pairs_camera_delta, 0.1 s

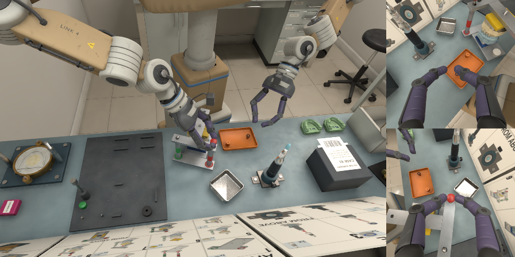R 52 31 611, 59 59 55, -18 76 -63, 13, tips 0 -15 146, 0 15 146. L 210 -24 707, -41 88 22, -81 -47 35, 12, tips 0 15 146, 0 -14 147. Base. Camera 630, 4 -63 -78

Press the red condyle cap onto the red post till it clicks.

R: position x=+0 y=+0 z=+0 rotation rx=-0.1 ry=+0.0 rz=+0.0 grip=-13 thumb thumb_x=+0 thumb_y=+7 thumb_z=-3 index index_x=+0 index_y=-10 index_z=-4 | L: position x=+0 y=+0 z=+0 grip=-1 thumb thumb_x=+0 thumb_y=+0 thumb_z=+0 index index_x=+0 index_y=-1 index_z=+0 | base forward=+0 left=+0 turn_left=+0.0
